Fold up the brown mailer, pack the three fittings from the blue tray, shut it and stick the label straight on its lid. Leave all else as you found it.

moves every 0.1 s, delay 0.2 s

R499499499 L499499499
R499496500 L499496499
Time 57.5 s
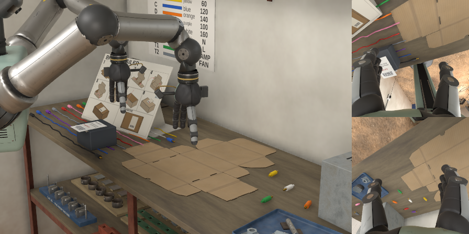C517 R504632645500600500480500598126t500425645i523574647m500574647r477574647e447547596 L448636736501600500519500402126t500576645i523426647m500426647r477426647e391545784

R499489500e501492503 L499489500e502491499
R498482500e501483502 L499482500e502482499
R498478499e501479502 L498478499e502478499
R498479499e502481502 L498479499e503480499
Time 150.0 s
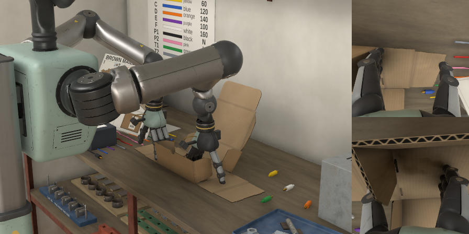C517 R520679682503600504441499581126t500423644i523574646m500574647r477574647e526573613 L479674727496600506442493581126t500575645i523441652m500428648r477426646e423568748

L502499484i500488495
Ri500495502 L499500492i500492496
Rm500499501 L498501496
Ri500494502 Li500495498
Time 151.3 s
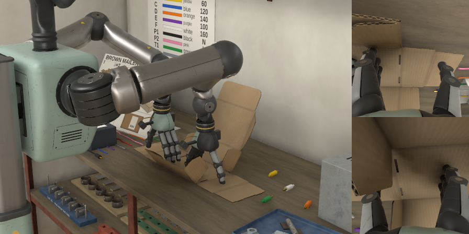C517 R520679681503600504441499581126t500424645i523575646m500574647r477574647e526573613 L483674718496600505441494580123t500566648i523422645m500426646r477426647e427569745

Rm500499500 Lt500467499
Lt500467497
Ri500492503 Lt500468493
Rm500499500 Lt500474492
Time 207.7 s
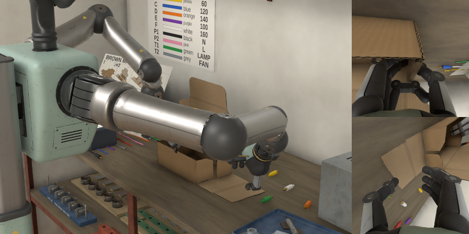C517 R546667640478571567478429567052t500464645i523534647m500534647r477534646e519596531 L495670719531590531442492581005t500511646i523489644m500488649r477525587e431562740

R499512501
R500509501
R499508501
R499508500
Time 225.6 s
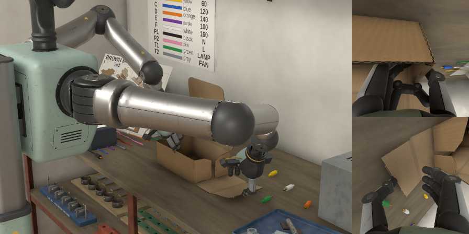C517 R544671644483579558476439576054t500462645i523534647m500534647r477535646e524591538 L496671718530590532442491581005t500518648i523496642m500496647r477526582e433563739

R492496511
R492495512t500519497
R492495512
R491495513
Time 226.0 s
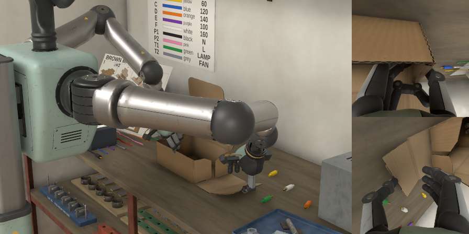C517 R544668645483579558477439576052t500464645i523534647m500534647r477535646e524590538 L496671718530590532442491581005t500518648i523496642m500496647r477526582e433563739

R491495514502499501500
R490495515501499501500t500516498 L500510495
R489495516500499501500t500514499
R493494511496500499500t500506500
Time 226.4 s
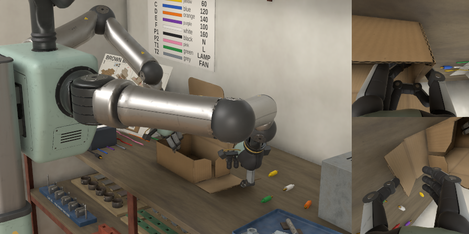C517 R541665648482580558476440576042t500474643i523534647m500534647r477535646e525589540 L496671718531590532442492581005t500518648i523496642m500496647r477526582e433563739

R495490509493500498500t500501501
R494491510490500497500t500497502 L498510499
R493493512488500496500t500494502
R492494514486500495500t500493501e512483538
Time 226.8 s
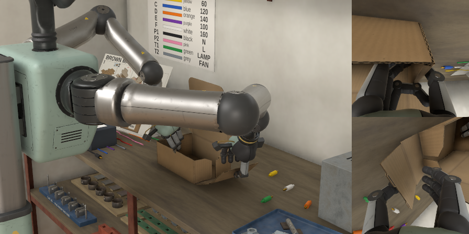C517 R539663652484586549474448582039t500477644i523534647m500534647r477535646e528587547 L496671718531590532442491581005t500517648i523495642m500495647r477525582e433563738

R492494515485500495500t500492500e511481544 L497510500
R491495515484500495500t500493500e509481549
R492496514484500495500t500494500e506483550
R494497512487500495500t500495500e502483543
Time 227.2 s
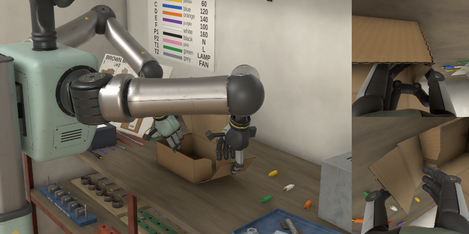C517 R536661658490595530471468590048t500468645i523534647m500534647r477535646e533579564 L496671718531590532442491581005t500517648i523495642m500495647r477525582e433563739

R496497506491501496500t500496500e499484529 L497510500
R500491497495500498500e498485510
R504487489499498500500e497486494 L497510500
R509492481505495503500e498499472 L497510500
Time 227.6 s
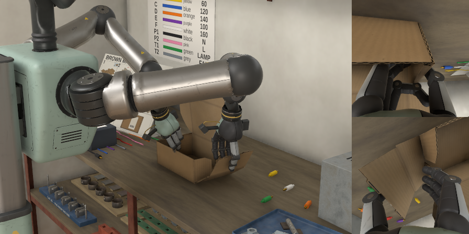C517 R534659660495599517470483594054t500462645i523534647m500534647r477535646e533573576 L496671718531590532442491581005t500517648i523494642m500494647r477525582e433563739

R512500477510492505500e497510458
R515507475514489507500t500501500e495520452
R516510474516488508500e493526452
R516511474516488508500e491522460
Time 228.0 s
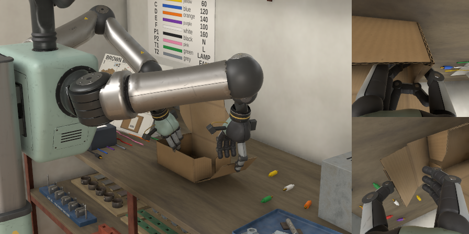C517 R539658650486595528461468587054t500462645i523534647m500534647r477535646e531576559 L496671718531590532442491581005t500516648i523494642m500494647r477525583e432563739

R514510476515488507500t500502500
R509506486510493505500
R503501496504498502500
hold
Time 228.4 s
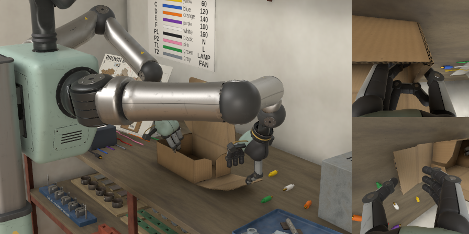C517 R545662641472586543453448572053t500463645i523534647m500534647r477535646e528582547 L496671718531590532442491581005t500516648i523494642m500494647r477525583e432563739

hold
R500509498506500504500t500502500i500498500m500498500r500499500
R501518495512500509500t500505500i500495500m500495500r500495500
R501520496514500510500t500505500m500495500
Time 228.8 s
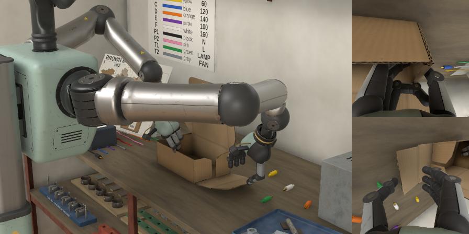C517 R545663641469582548454443569052t500464645i523534647m500534647r477535646e527584544 L496671718531590532442491581005t500516648i523494642m500494647r477525583e432563739

R499517501514500509500t500505500i500495500m500495500r500495500
R495512507511500507500t500506500i500495500m500494500r500495500
R492508512507500504500t500506500i500495500m500494500r500495500
R490505515503500502500t500506500i500495500m500494500r500496500
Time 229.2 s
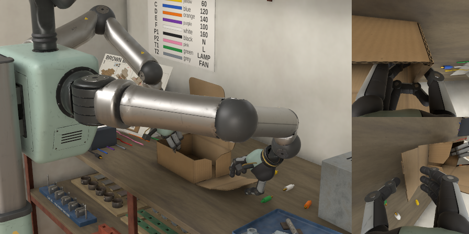C517 R544670641459567562463426556041t500469645i523528647m500528647r477529646e526592541 L496671718531590532442491581005t500516648i523494642m500494647r477525583e432563739

R490503515t500506500i500495500m500494500r500496500
R492499511t500506500i500495500m500494500r500496500
R494496507t500506500i500495500m500494500r500496500
R497494505t500506500i500495500m500494500r500496500
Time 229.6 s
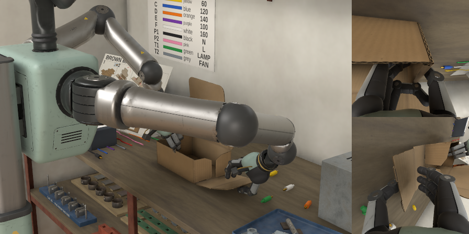C517 R541671647458564564465424554027t500476645i523522647m500521647r477524646e526594543 L496671718531590532442491581005t500516648i523494642m500494647r477525583e432563739

R498492504t500506500i500495500m500494500r500496500
R498491503t500506499i500495500m500494499r500496500
R498492503499500499500t500506499i500495500m500494499r500496500
R498492503t500501500i500495500m500495500r500496500
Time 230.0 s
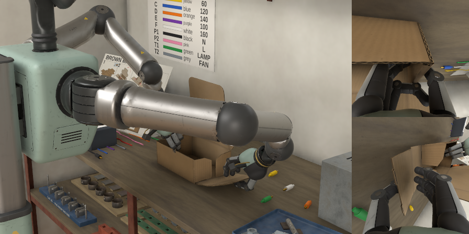C517 R540668648458564564464424554014t500482645i523516647m500514647r477519646e526593543 L496671718531590532442491581005t500516648i523494642m500494647r477525583e432563739

R498492503i500495500m500496500r500496500
R498494502499500499500i500495500m500496500r500496500
R498496502498500499500i500495500m500495500r500496500
R499497501i500495500r500496500
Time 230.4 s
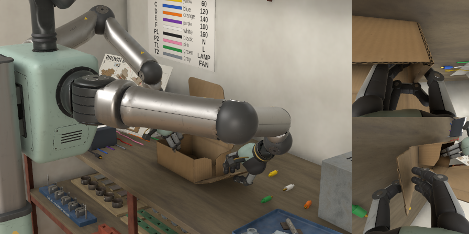C517 R539665649459566563463425555007t500483645i523511647m500509646r477515646e526592543 L496671718531590532442491581005t500516648i523494642m500494647r477525583e432563739

R500498500i500495500m500497500r500496500
Rr500496500
Rr500496500
Rr500496500
